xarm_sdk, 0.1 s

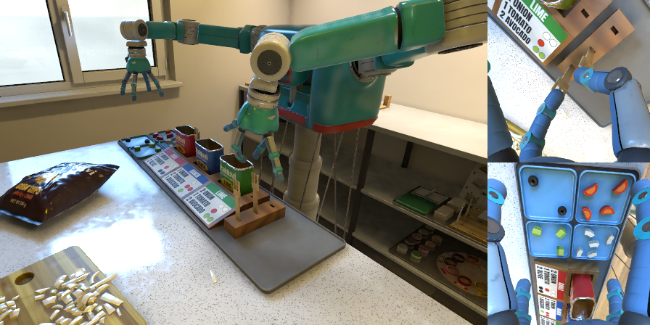R 517 -338 194, 0 0 -100, -83 55 0, 126, tips 0 -73 123, 72 0 123, 0 72 123, -72 0 123. L 434 314 183, 3 -25 -97, -99 -12 0, 18, tips 0 16 123, 96 0 109, 0 -16 123, -96 0 108. Base. Camera 741 835 449, -44 -79 -42, -88 48 2
right.set_servo_cartesian([516.6, -338.2, 193.6, 180.0, 0.3, -123.6])
right.set_gripper_position(850)
right.move_thumb(0.0, -72.6, 123.2)
right.move_index(72.4, 0.0, 123.3)
right.move_middle(0.0, 72.4, 123.3)
right.move_ring(-72.4, 0.0, 123.3)
left.set_servo_cartesian([434.4, 314.4, 183.1, 179.9, -14.7, -82.9])
left.set_gripper_position(121)
left.move_thumb(0.0, 15.6, 123.2)
left.move_index(96.1, 0.0, 108.7)
left.move_middle(0.0, -15.7, 122.7)
left.move_ring(-96.3, 0.0, 108.4)
base.move(0.0, 0.0, 0.0)

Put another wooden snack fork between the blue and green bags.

right.set_servo_cartesian([517.0, -338.3, 193.7, 180.0, 0.3, -123.6])
left.set_servo_cartesian([435.1, 336.0, 166.3, 179.9, -14.5, -82.9])
left.move_thumb(0.0, 16.3, 123.2)
left.move_index(95.8, 0.0, 109.1)
left.move_middle(0.0, -16.2, 122.7)
left.move_ring(-96.4, 0.0, 108.3)
base.move(-0.2, 0.0, 0.0)
